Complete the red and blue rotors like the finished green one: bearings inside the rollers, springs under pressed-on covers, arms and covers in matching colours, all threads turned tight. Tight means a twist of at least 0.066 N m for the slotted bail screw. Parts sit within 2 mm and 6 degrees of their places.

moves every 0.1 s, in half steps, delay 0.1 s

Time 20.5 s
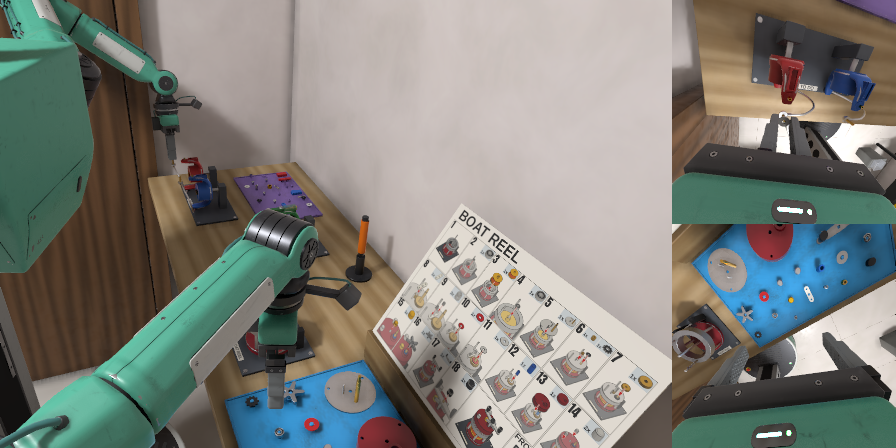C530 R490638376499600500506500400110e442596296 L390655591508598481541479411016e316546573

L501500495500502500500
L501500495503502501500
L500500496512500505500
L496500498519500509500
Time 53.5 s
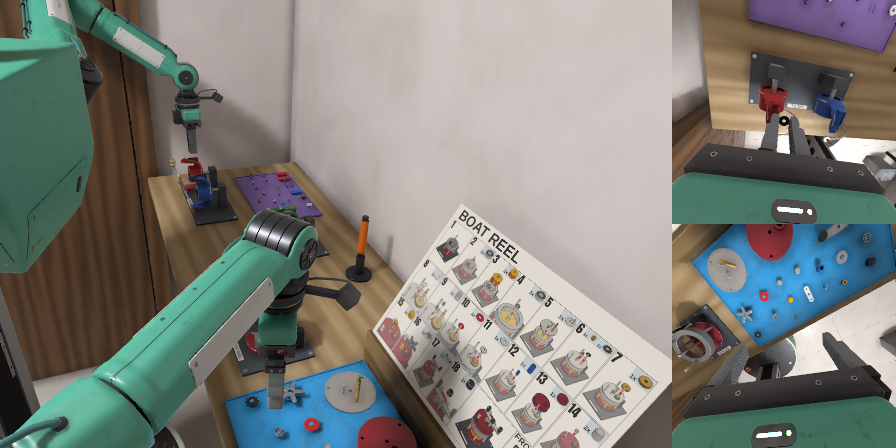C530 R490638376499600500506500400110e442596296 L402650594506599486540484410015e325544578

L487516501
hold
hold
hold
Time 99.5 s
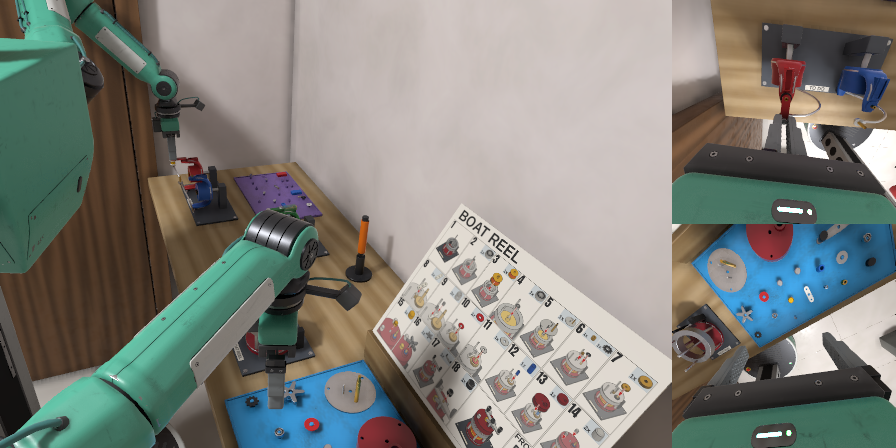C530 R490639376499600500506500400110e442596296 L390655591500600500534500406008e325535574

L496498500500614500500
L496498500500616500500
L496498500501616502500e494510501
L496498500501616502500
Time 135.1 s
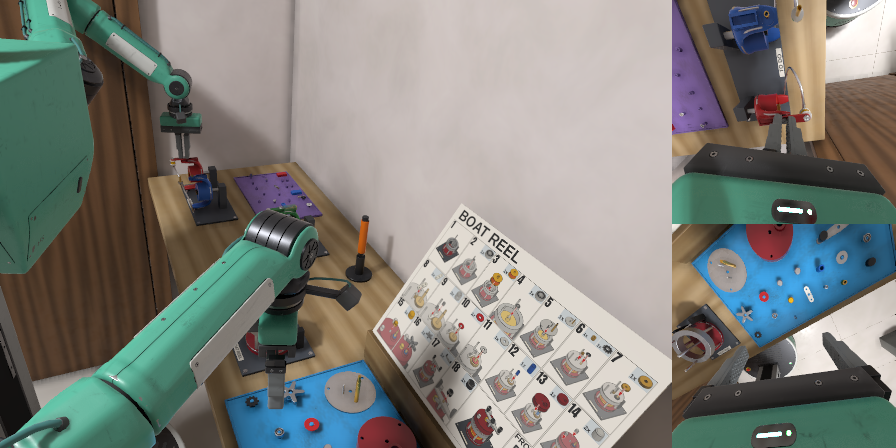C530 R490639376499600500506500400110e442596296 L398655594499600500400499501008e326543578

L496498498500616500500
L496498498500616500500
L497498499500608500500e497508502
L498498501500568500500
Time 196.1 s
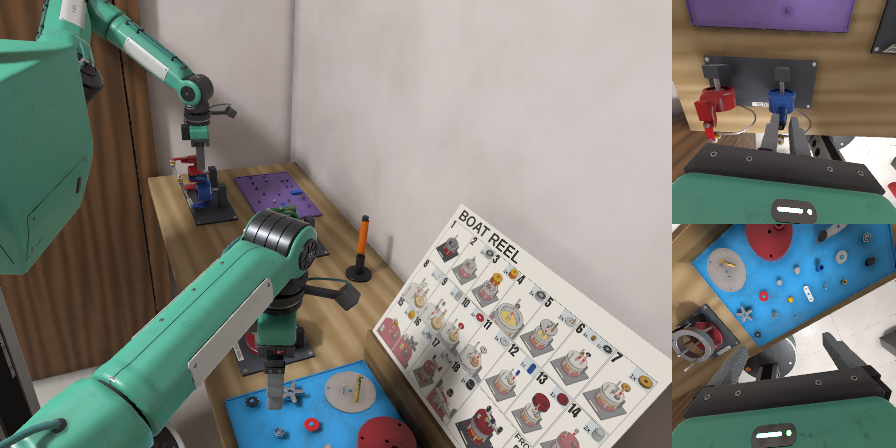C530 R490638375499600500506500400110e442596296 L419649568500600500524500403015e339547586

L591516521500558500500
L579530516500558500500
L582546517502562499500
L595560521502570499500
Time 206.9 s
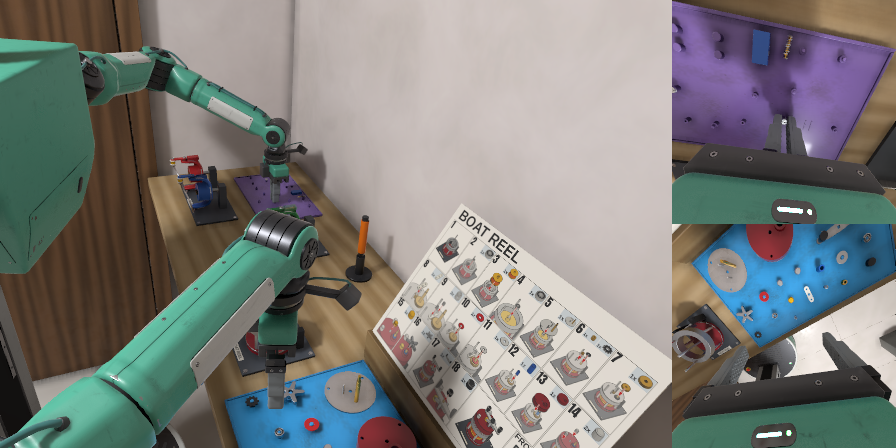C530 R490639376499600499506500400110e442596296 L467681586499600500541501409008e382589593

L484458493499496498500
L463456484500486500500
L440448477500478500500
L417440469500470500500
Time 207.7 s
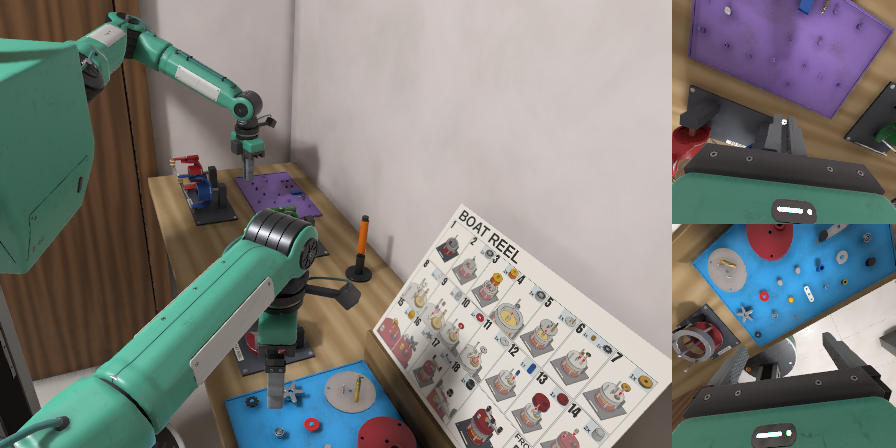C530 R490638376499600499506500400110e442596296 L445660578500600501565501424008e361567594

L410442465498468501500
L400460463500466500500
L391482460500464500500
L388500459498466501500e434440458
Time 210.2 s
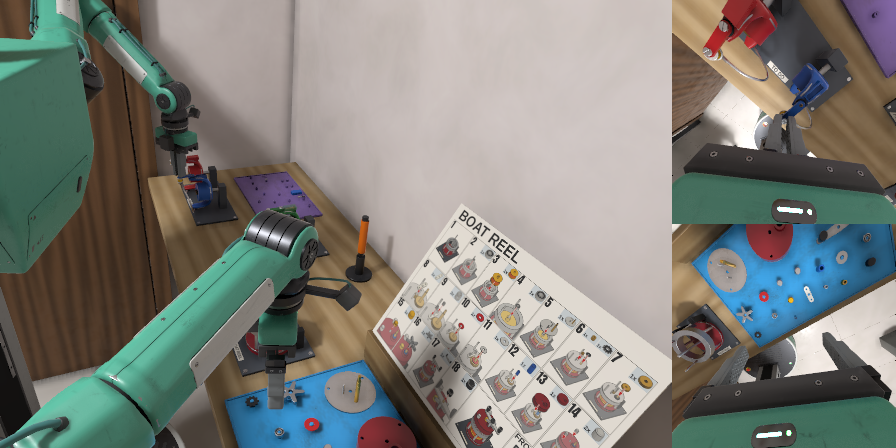C530 R490639376499600500506500400110e442596296 L403654562500600500582500442008e334540581

L497500499500610500500
L497500499500610500500e514492501
L497500499500608500500
L497500499500608500500
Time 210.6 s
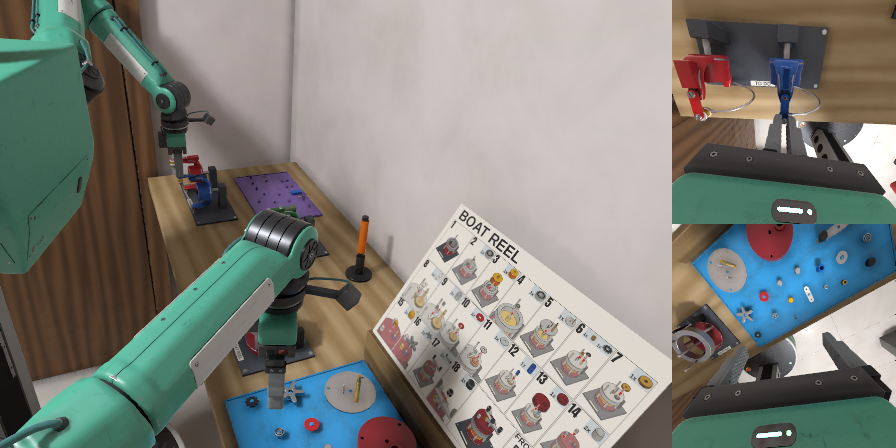C530 R490639376499600500506500400110e442596296 L403654562500600500519500402008e336537581

L497500499501610502500e513494502
L497500499501610502500
L497500499500610500500
L497500499500608500500e513494502
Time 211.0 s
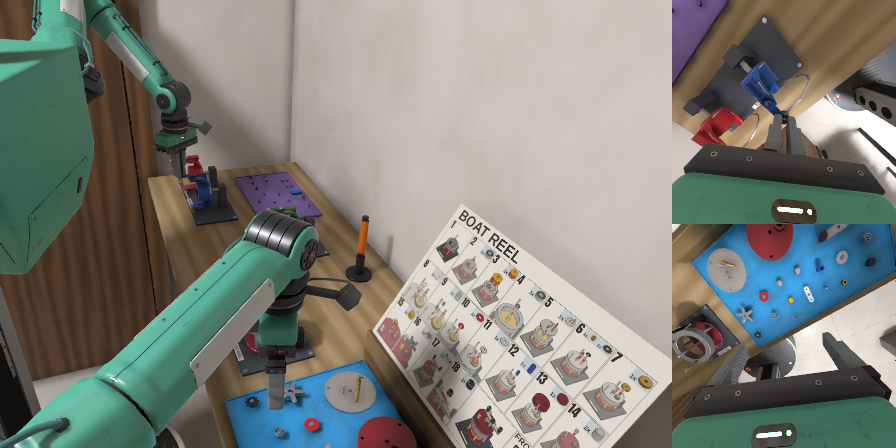C530 R490639376499600500506500400110e442596296 L403654562499600500444500417008e338535580

L499500498500608500500
L497500499500610500500
L497500499500610500500e516492500
L497500499500610500500
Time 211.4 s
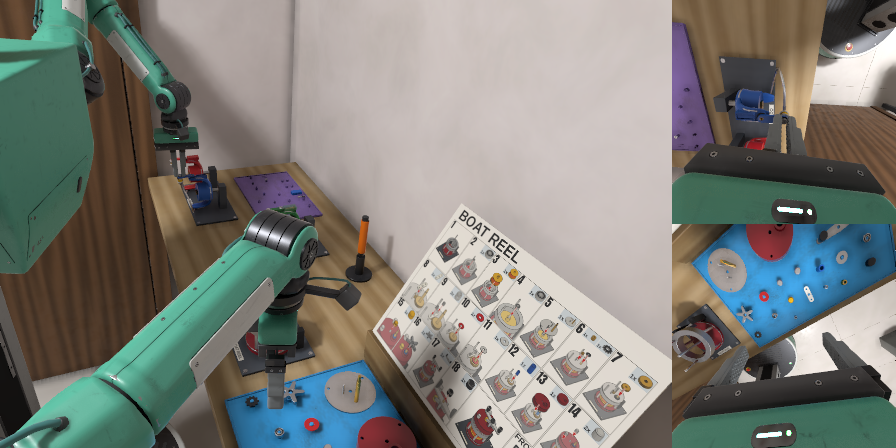C530 R490638376499600500506500400110e442596296 L403654562500600500402500480008e340533580

L497500499500608500500
L497500499500608500500e512494500
L497500499500610500500
L497500499500608500500
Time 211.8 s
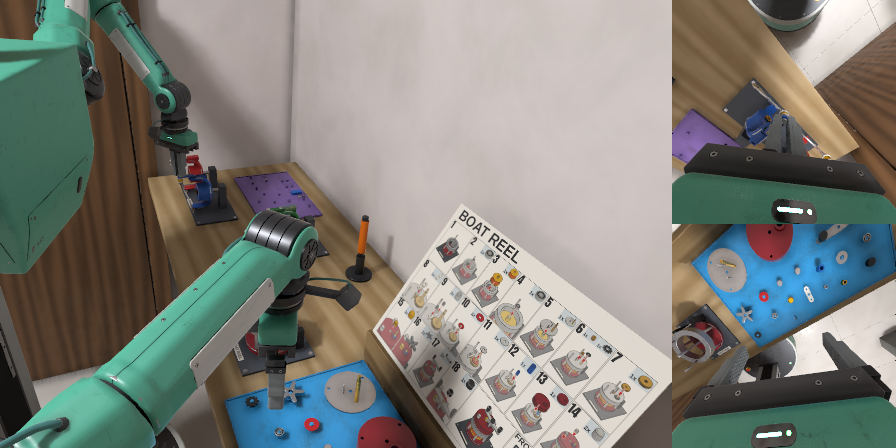C530 R490639376499600500506500400110e442596296 L403654562500600500416500555008e343530580

L497500499500608500500
L497500499501608502500e514494501
L497500499500598500510
L497500499500552500506
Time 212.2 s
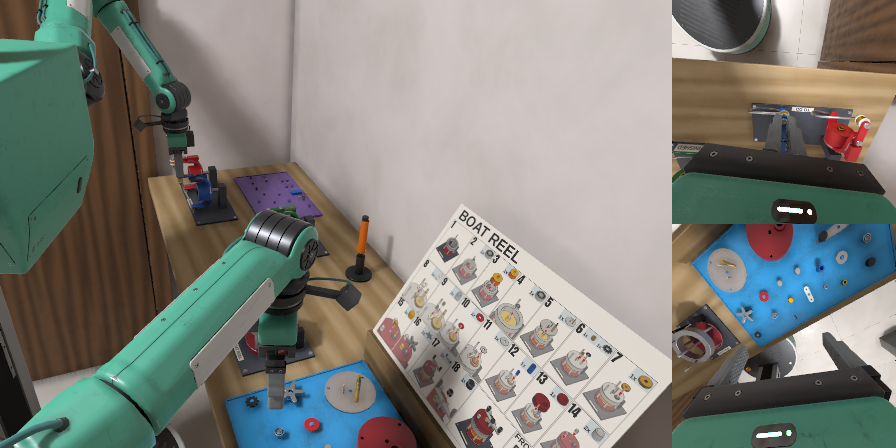C530 R490639376499600500506500400110e442596296 L403654562500600500479500598008e346528579

L497500499500490500500
L500498500500436500500
L500498500500402500500e487516505
L499498498500386500500
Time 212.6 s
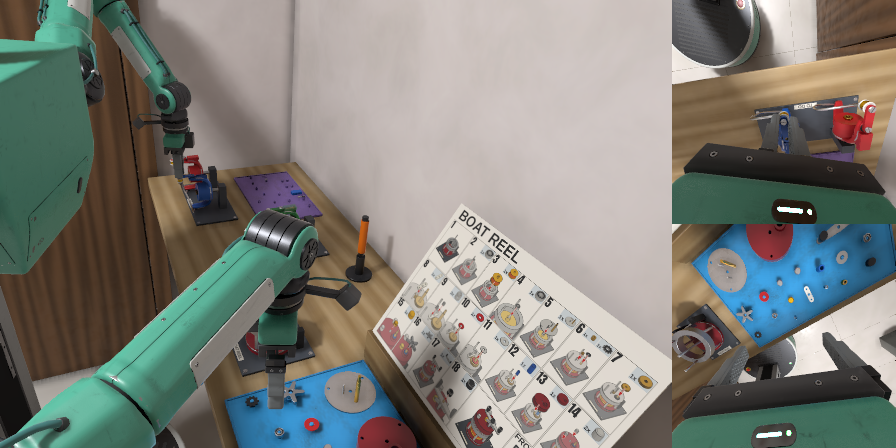C530 R490638376499600500506500400110e442596296 L403655562500600500482500598014e346528579

L497498499500384500500
L497498499502384499500e486516504
L497498499502384499500
L499498498500384500500
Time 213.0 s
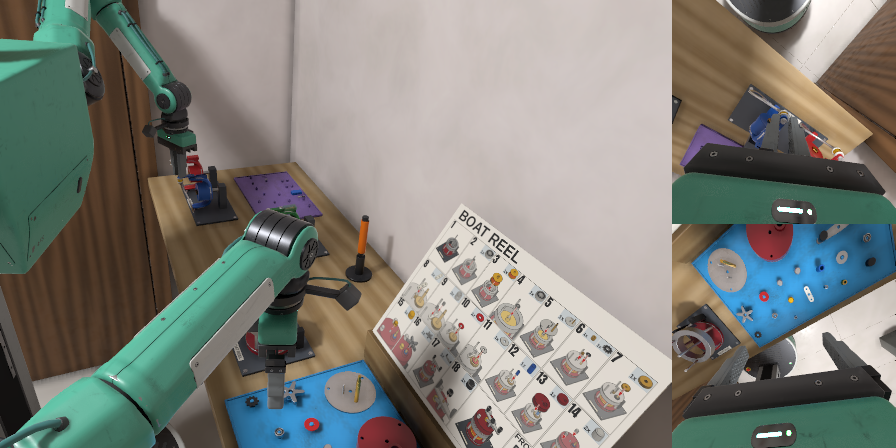C530 R490638376499600500506500400110e442596296 L403654563500600500416500554014e343531580

L499498498500382500500e489516504
L499500498500384500500
L497500499500384500500
L497498499500384500500e490514503
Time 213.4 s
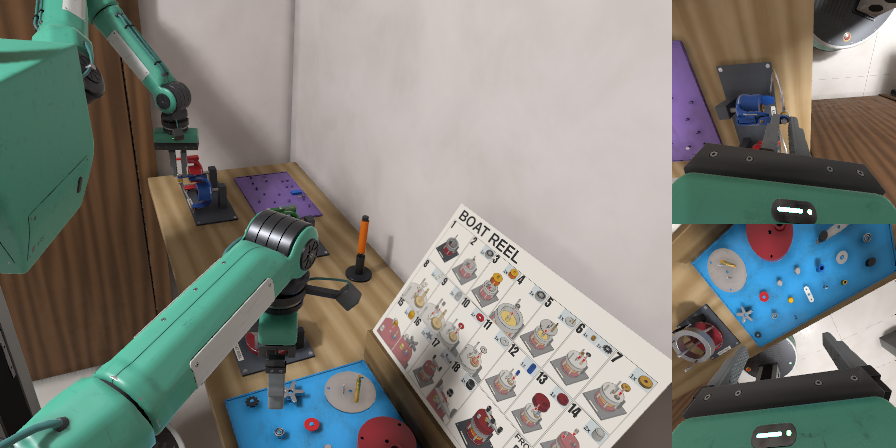C530 R490639376499600500506500400110e442596296 L403654562500600500404500474014e340533580

L499498498500384500500
L497498499500382500500
L497498499500384500500e489516502
L497498499502384499500
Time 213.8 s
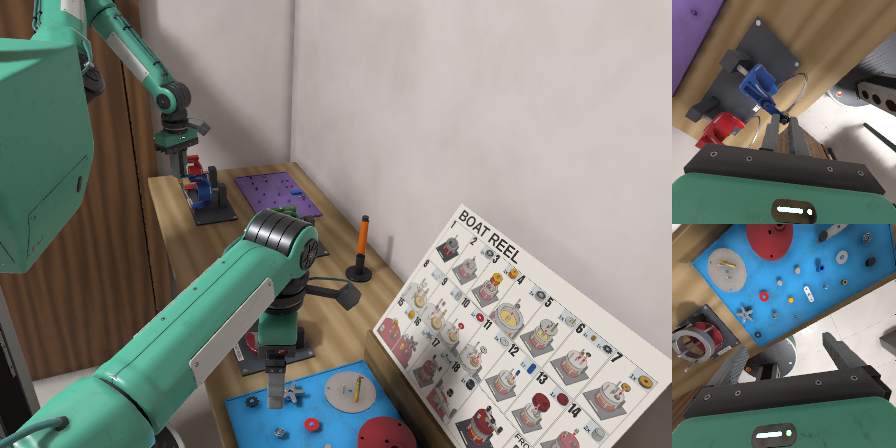C530 R490638376499600500506500400110e442596296 L403654562500600500455499411014e338535581

L499500498500384500500
L499498498500382500500e490516503
L499498498500384500500
L497498499500384500500
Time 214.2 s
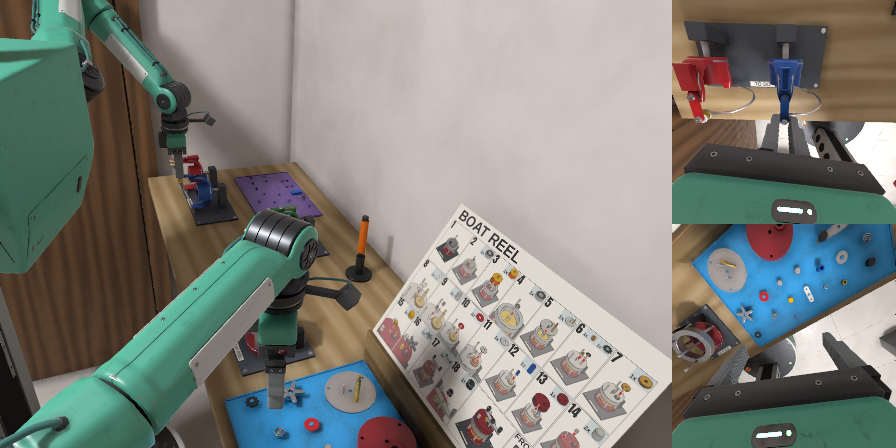C530 R490639376499600500506500400110e442596296 L403654562500600500536500407014e335538581

L497500499500382500500e489514502
L499498498500382500500
L499498498500382500500
L497498499502384499500e489514502
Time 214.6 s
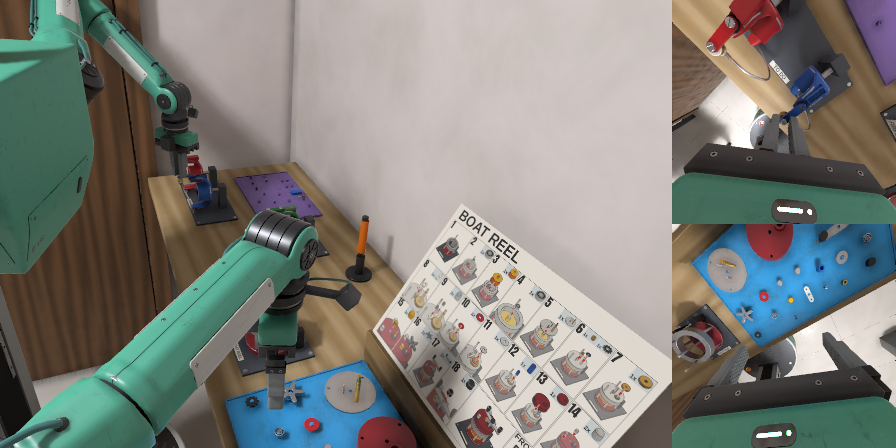C530 R490639376499600500506500400110e442596296 L403655562500600500594500465014e333541581

L497500499502384499500
L499498498500384500500
L497498499500398500500
L499498498500474500500e497506502
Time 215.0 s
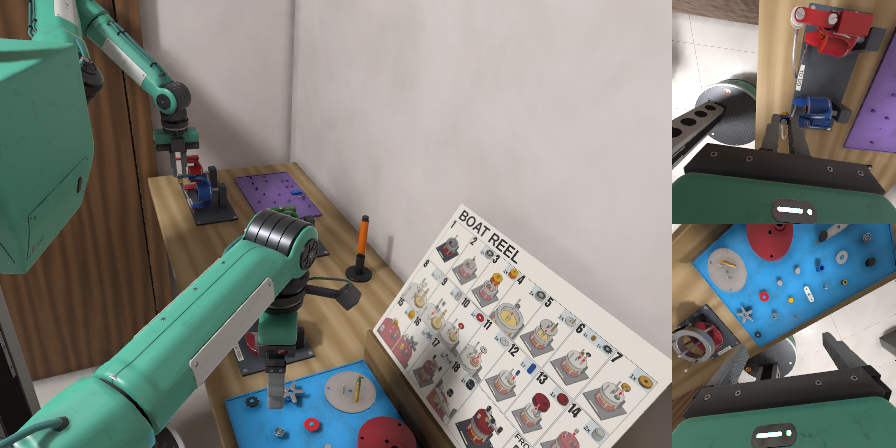C530 R490638376499600500506500400110e442596296 L403654562499600500589501546014e331543581

L499498498500556500486
L499498498500602500500
L497498499500610500500e509490499
L497498499500612500500
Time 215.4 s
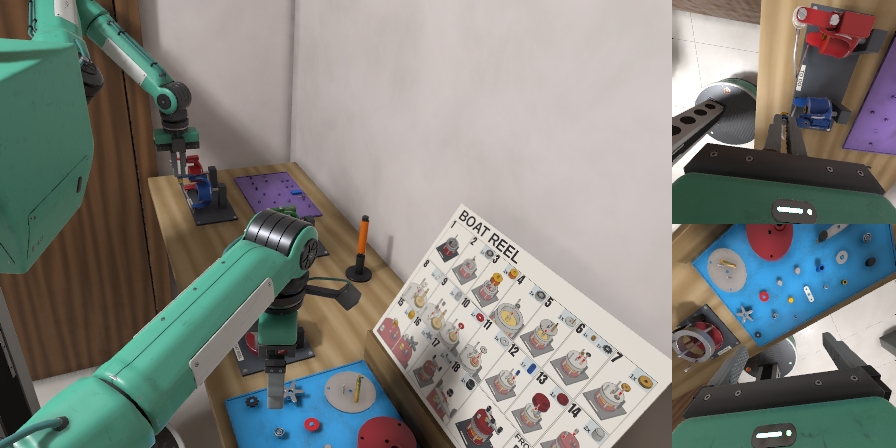C530 R490638376499600500506500400110e442596296 L403654562499600500596501529008e332543581

L497498499500612500500
L497498499500610500500e510490501
L497498499500610500500
L497498499500610500500
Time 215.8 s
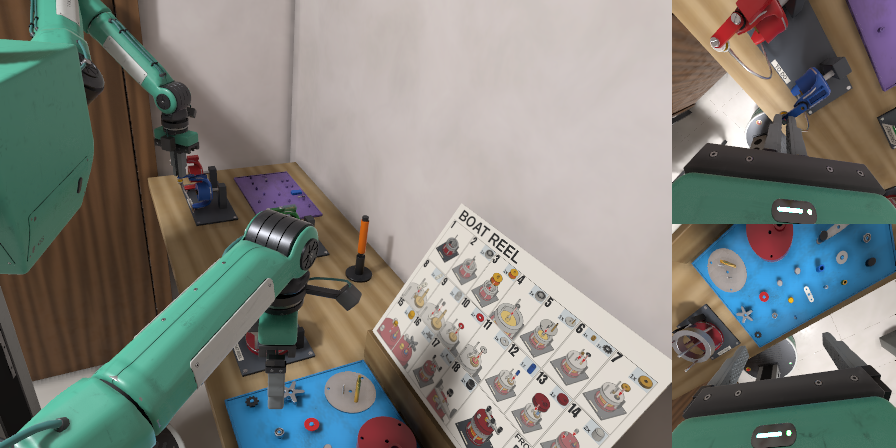C530 R490638376499600500506500400110e442596296 L403654562500600500587500451008e333540581

L497498499500612500500e510492501
L497498499501612502500
L497498499501612502500
L497498499500612500500
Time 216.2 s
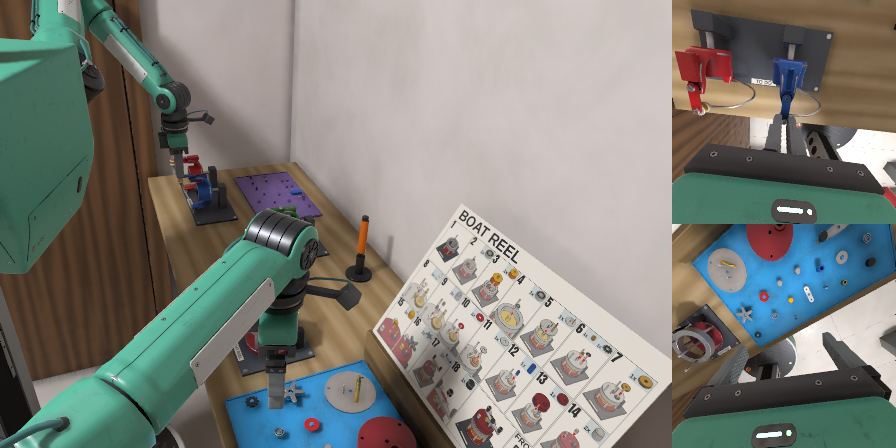C530 R490638376499600500506500400110e442596296 L403654562500600500527500404008e335538581

L497498499500610500500e509492499
L497498499500610500500
L497498499500610500500
L497498499500612500500e512492500
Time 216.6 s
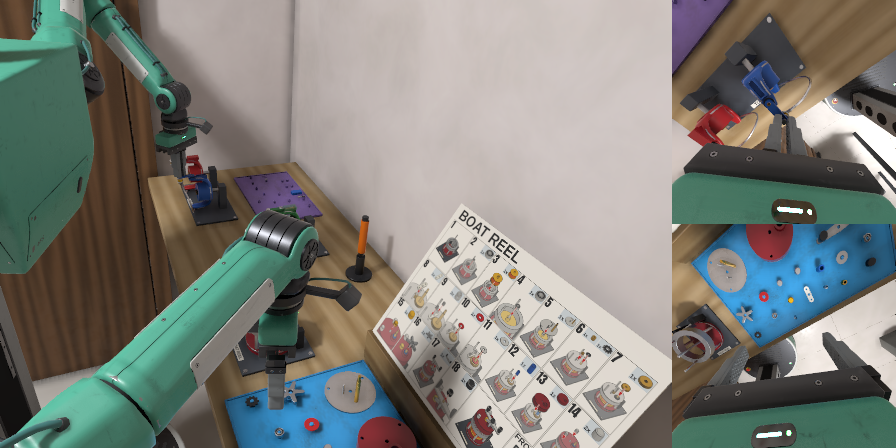C530 R490639376499600500506500400110e442596296 L403654562500600500449500414008e337536580

L498498501501612502500
L498498501500612500500
L498498501502612499500
L498498501502610499500e512492500
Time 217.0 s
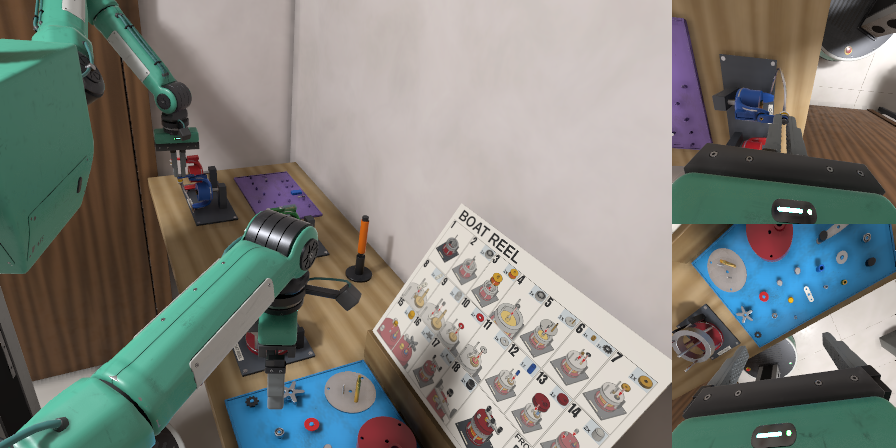C530 R490639376499600500506500400110e442596296 L403654562499600499403499476008e340533580

L498498501500612500500
L498498501500612500500
L498498501500610500500e511492498
L498498501502610499500
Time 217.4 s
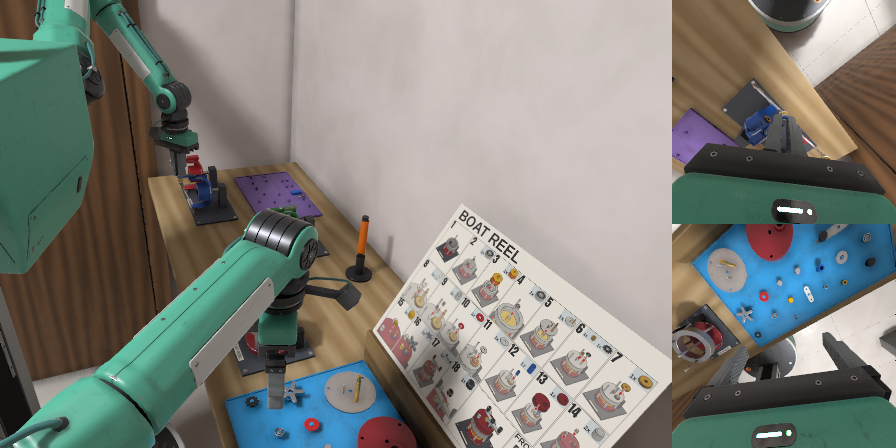C530 R490638376499600500506500400110e442596296 L403654562499600499415500553008e343531580

L498498501502610499500
L498498501500610500500
L500498500500602500500e513492499
L500498500500566500500
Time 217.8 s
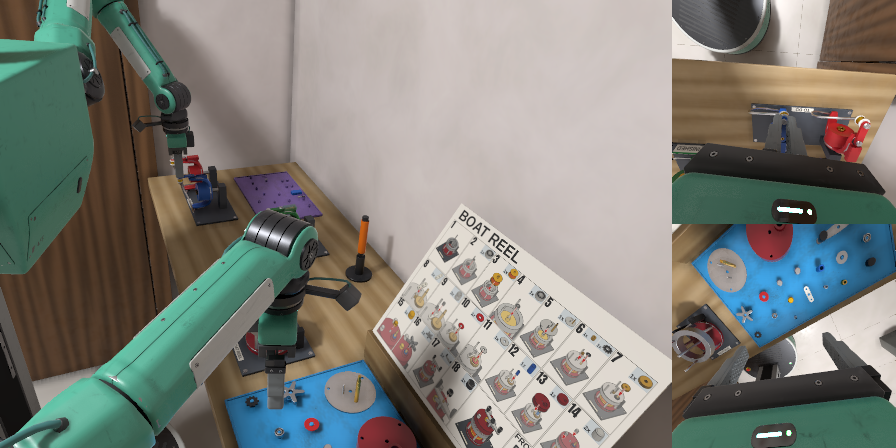C530 R490638376499600500506500400110e442596296 L403654562499600500479500598008e346528579

hold
hold
L500498500500500500500
hold
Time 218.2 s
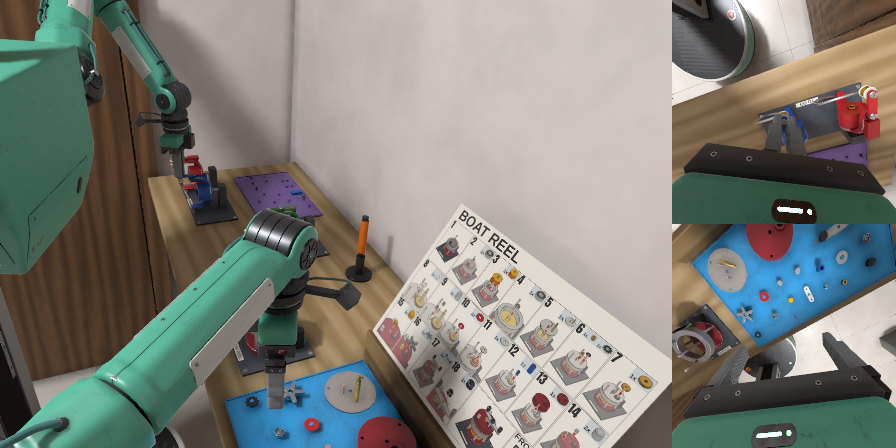C530 R490638376499600500506500400110e442596296 L403655562499600500508500600008e347527579

hold
L500498500501454497510
L500498500501408497506
L497498499502386499500e484516505
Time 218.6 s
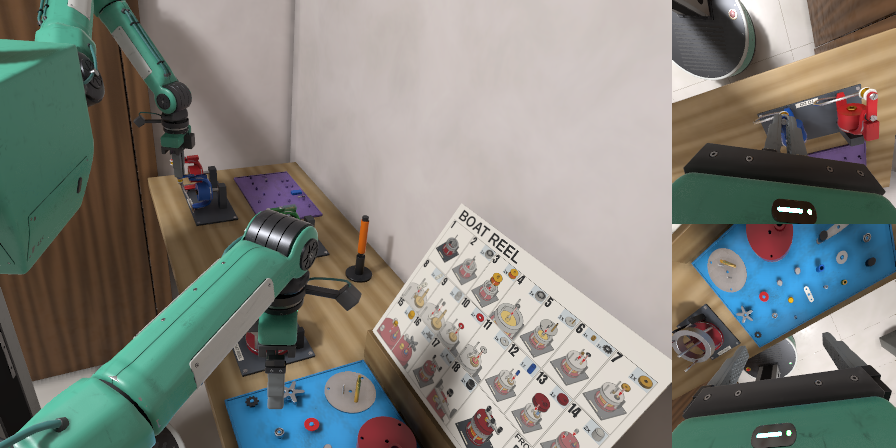C530 R490639376499600500506500400110e442596296 L403654562499600500498500600018e346528579

L496498498500384500500
L496498498500386500500
L497500499500386500500e489516504
L499500498500386500500
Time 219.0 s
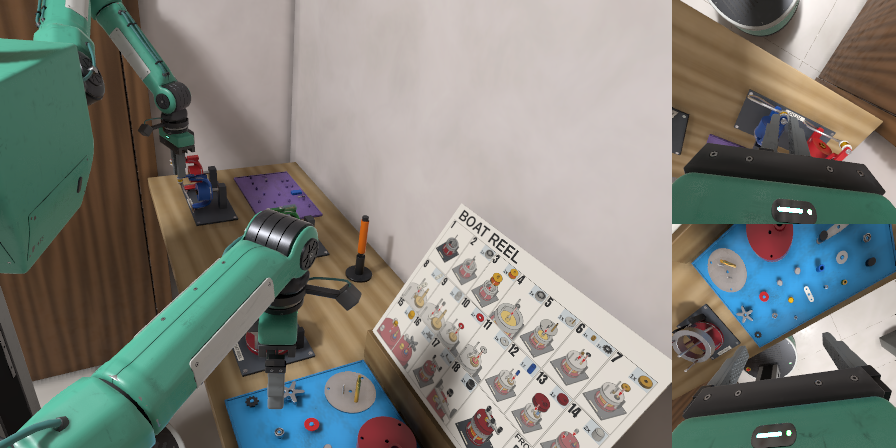C530 R490638376499600500506500400110e442596296 L403654562500600500425500566014e343530580

L499498498500384500500
L499498498502386499500e488516503
L497498499500386500500
L497498499500386500500
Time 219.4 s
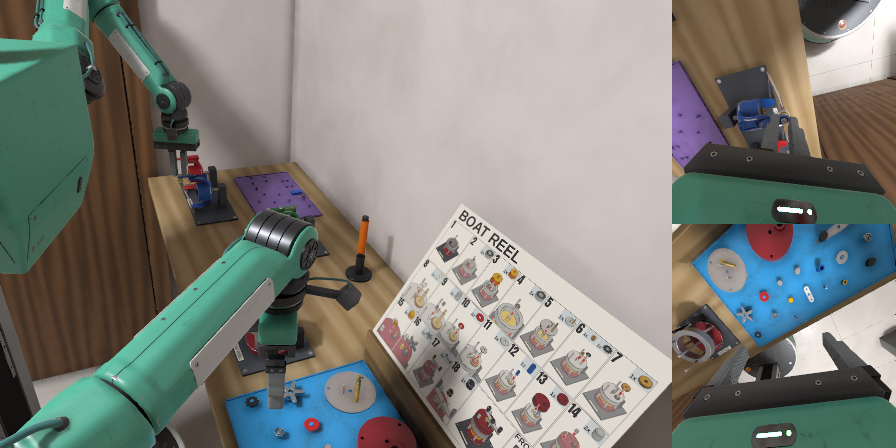C530 R490639376499600500506500400110e442596296 L403654562500600500400500490014e341533580

L498498501500386500500e490514503
L499500498500386500500
L497498499500386500500
L497498499500386500500e492516502
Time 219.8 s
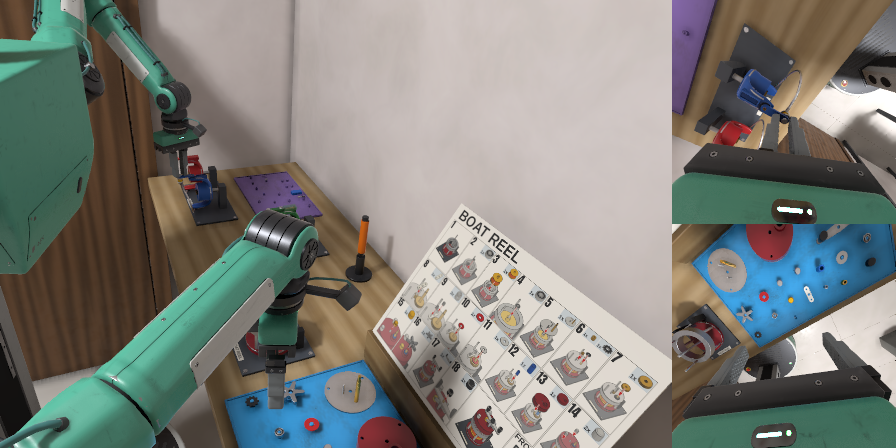C530 R490638376499600500506500400110e442596296 L403655562500600500440500420014e338535580

L499498498500386500500
L499498498502386499500e488518503
L497498499502386499500
L499498498500386500500
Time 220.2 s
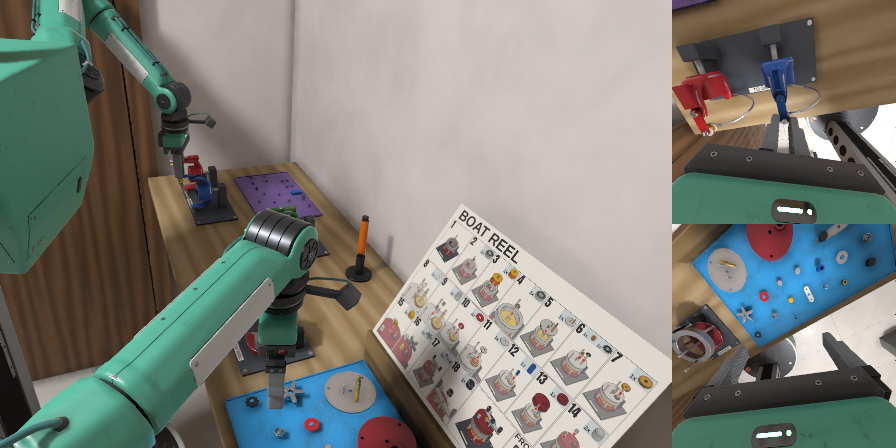C530 R490639376499600500506500400110e442596296 L403654562500600500517500401014e336538581

L497498499500386500500
L497500499500386500500e490516503
L497500499500386500500
L499498498499384498500
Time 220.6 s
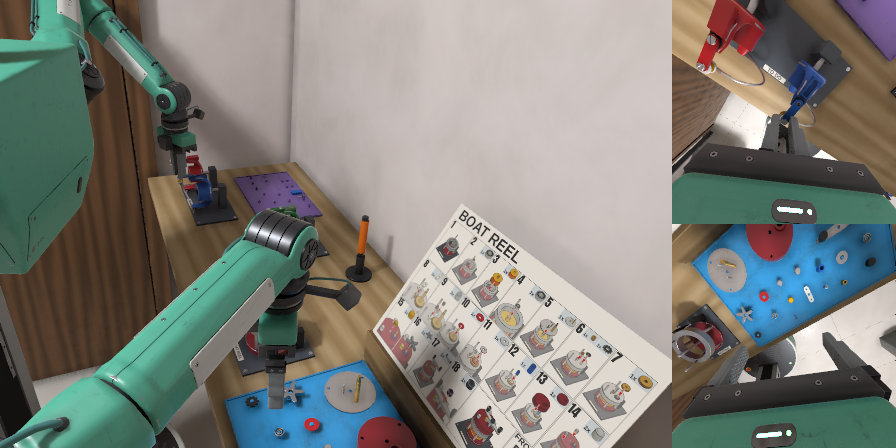C530 R490639376499600500506500400110e442596296 L403655562499600500583501445014e334540581

L499498498500386500500e492514502
L499498498500386500500
L499498498502386499500
L497498499502386499500e491514501
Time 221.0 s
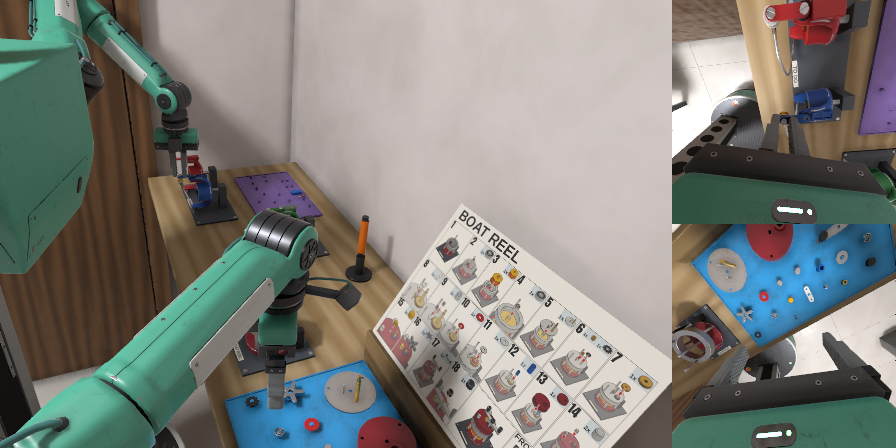C530 R490639376499600500506500400110e442596296 L403654562499600500597501524014e332543581

L496498498500402500500
L499498498500476500500
L499498498500560500486
L499500498500606500500e508494502
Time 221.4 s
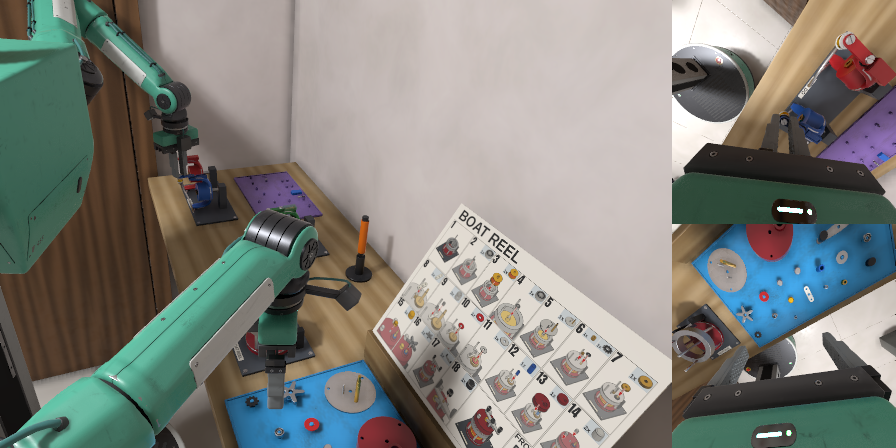C530 R490638376499600500506500400110e442596296 L403654562499600500569500573014e330544581

L499498498500616500500
L497498499500614500500
L497498499500616500500e512490500
L497498499500616500500
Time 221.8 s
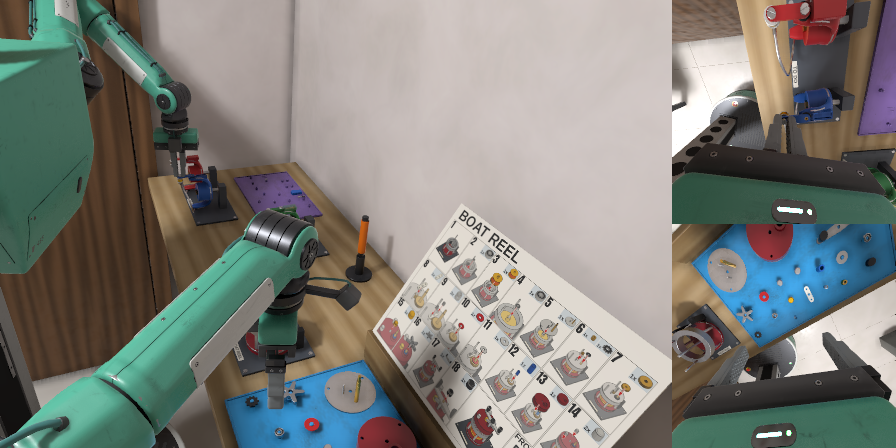C530 R490639376499600500506500400110e442596296 L403654562500600500600500504008e332542581

L497498499500614500500
L497498499498614501500e510492501
L497498499499614503500
L497498499500614500500
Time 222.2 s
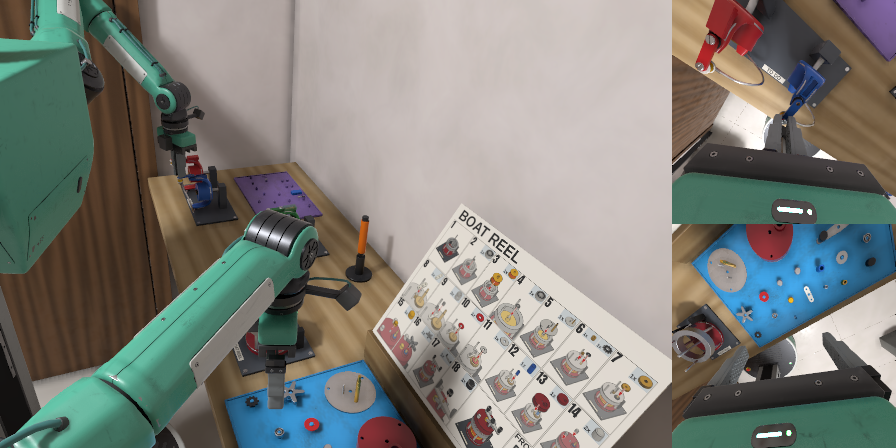C530 R490639376499600500506500400110e442596296 L403654562500600500570500429008e334539581

L497498499500616500500
L497498499500614500500e510492501
L497498499500616500500
L497498499502616499500
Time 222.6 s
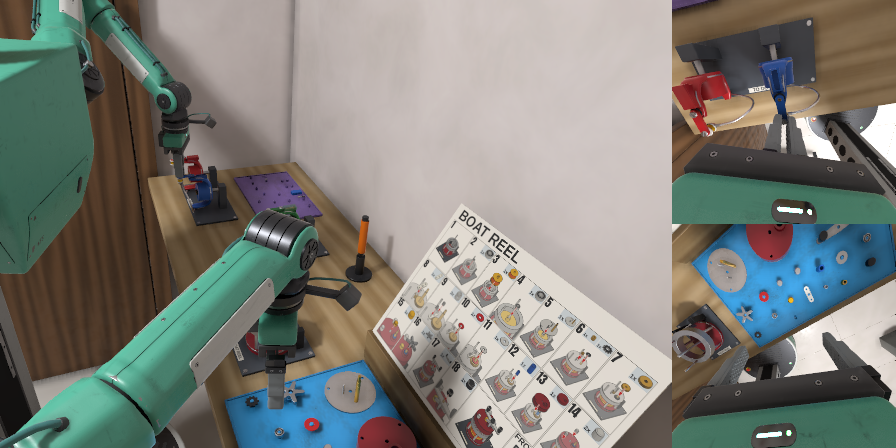C530 R490639376499600500506500400110e442596296 L403654562500600499496499400008e336537581

L497498499502614499500e512492500
L497498499501612502500
L498498501500614500500
L498498501500616500500
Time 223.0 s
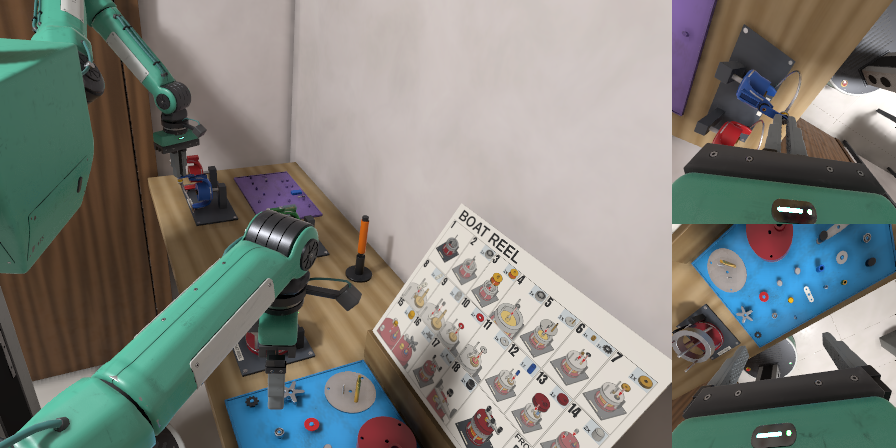C530 R490639376499600500506500400110e442596296 L403654562500600500425499434008e339535581

L498498501502616499500e511492498
L498498501502616499500
L498498501500614500500
L498498501500614500500e514492501
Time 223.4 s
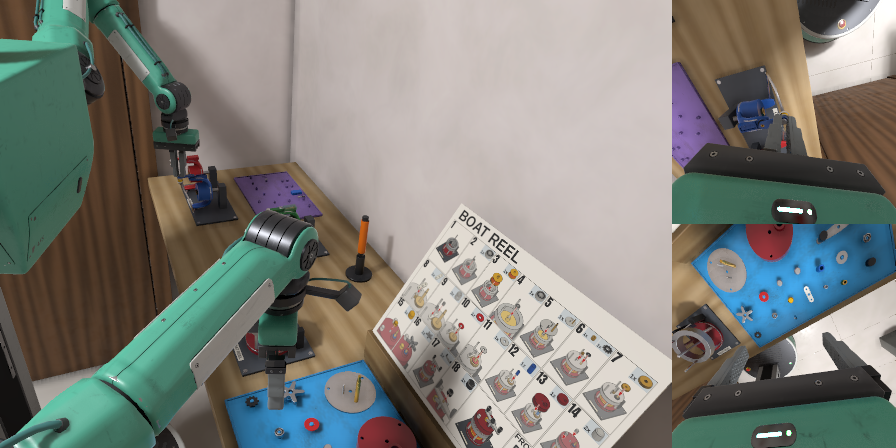C530 R490639376499600500506500400110e442596296 L403654562500600500401500512008e341532580

L498498501500616500500
L498498501500614500500
L498498501500614500500
L500498500502614499500e511492498
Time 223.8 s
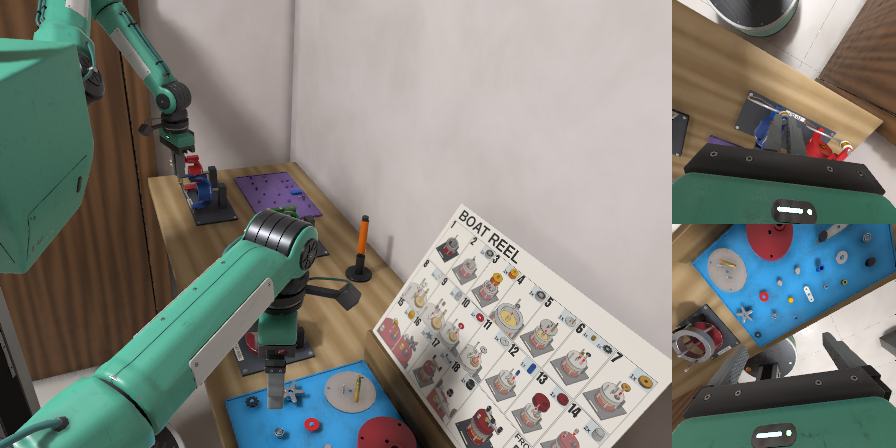C530 R490638376499600500506500400110e442596296 L403654562499600500441500581008e344529580

L500498500502608499500
L500498500499568498500
hold
L500498500500504500500
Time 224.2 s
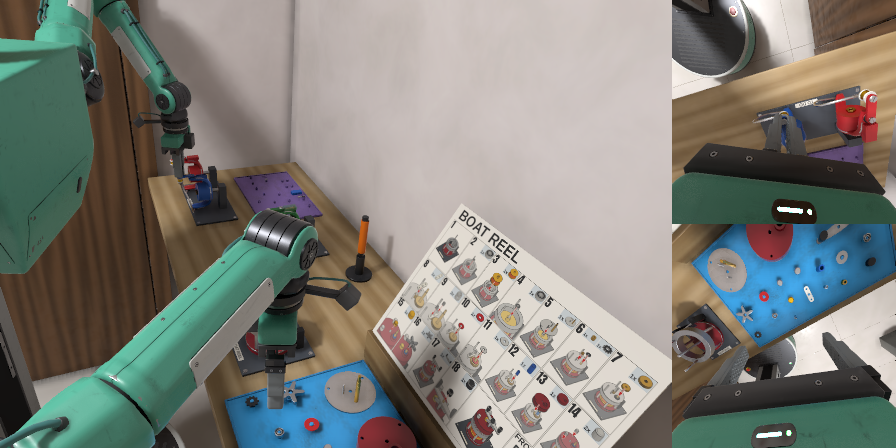C530 R490638376499600500506500400110e442596296 L403654562499600500506500600008e347527579

hold
hold
L500498500502454499510
L500498500502408499506e486514504
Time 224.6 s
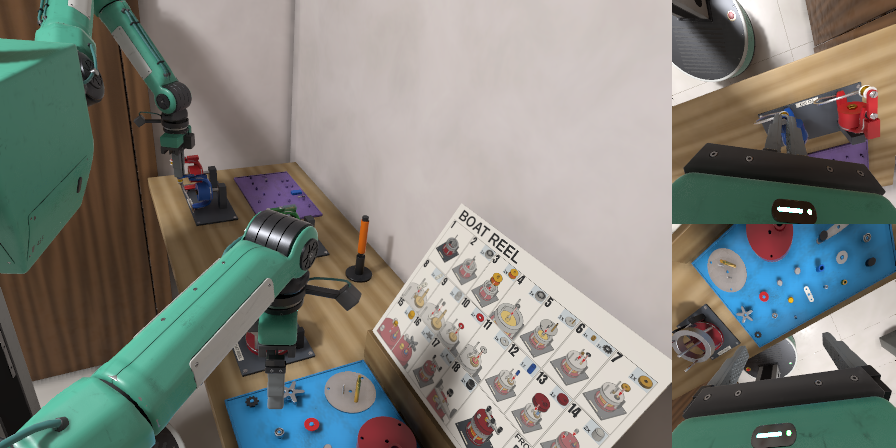C530 R490638376499600500506500400110e442596296 L403654562499600500509500600008e347527579

L500498500501384497500
L497498499499382498500
L496498498500386500500e486514504
L497498499500386500500
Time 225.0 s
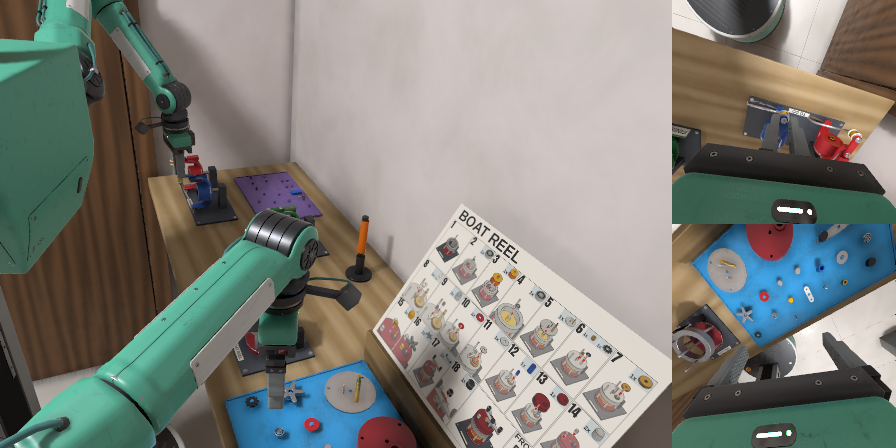C530 R490639376499600500506500400110e442596296 L403654562500600500440500580014e344529580

L499500498500386500500
L497500499500384500500e489516504
L499498498500388500500
L497498499500386500500
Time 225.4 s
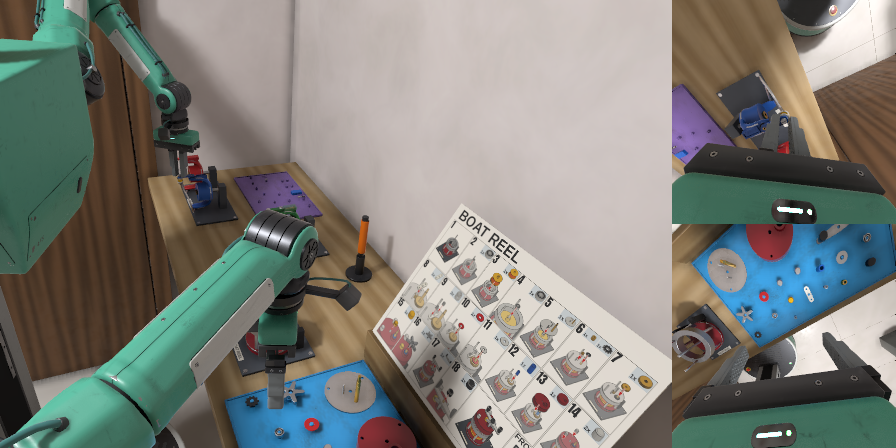C530 R490639376499600500506500400110e442596296 L403655562500600500401500511014e341532580

L497498499500386500500e488516503
L499498498500384500500
L499498498500386500500
L497500499501384502500e491516505
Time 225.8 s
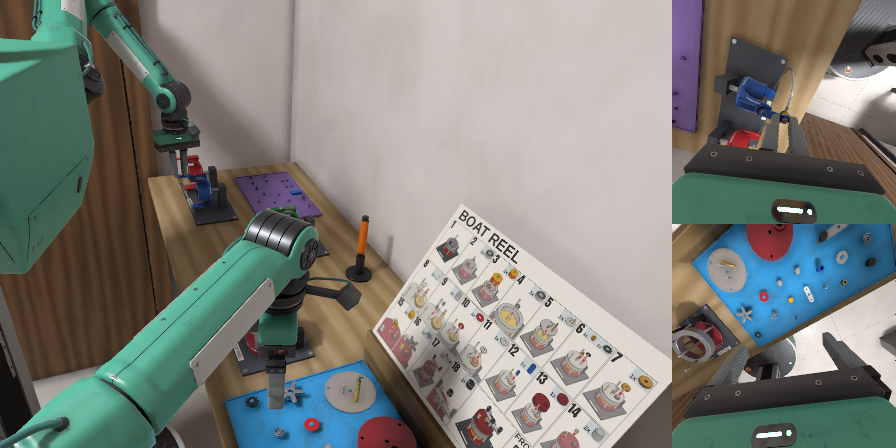C530 R490639376499600500506500400110e442596296 L403654562500600500424500435014e338535580

L499498498500386500500
L499498498502386499500
L497498499500386500500e489514502
L497498499500386500500
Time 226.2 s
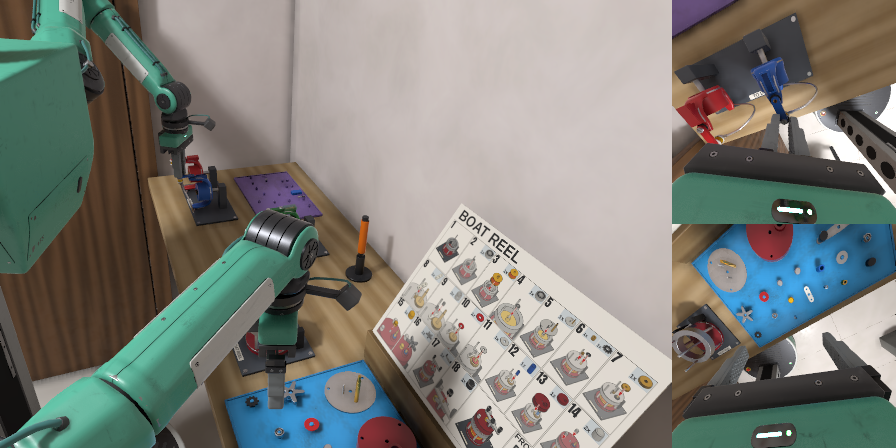C530 R490639376499600500506500400110e442596296 L403654562500600500496500400014e336537581

L497498499500384500500
L497500499500386500500e492514502
L499500498500386500500
L499498498500384500500
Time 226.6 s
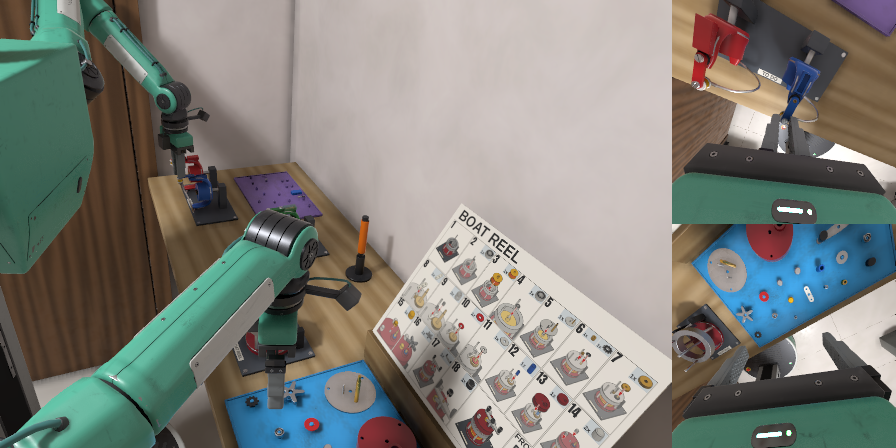C530 R490639376499600500506500400110e442596296 L403655562499600500570500429014e334539581

L497498499500384500500e489514502
L497498499502386499500
L499498498502386499500
L499498498500386500500e492514502
